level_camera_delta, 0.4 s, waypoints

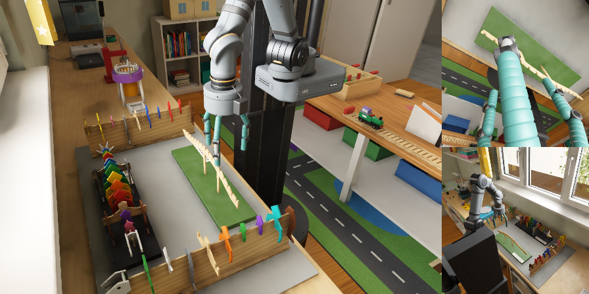R 6 491 709, 0 100 0, -97 0 -25, 107. Base. Camera 710, 0 56 83, 100 0 0

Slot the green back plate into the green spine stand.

R511499439501556500442
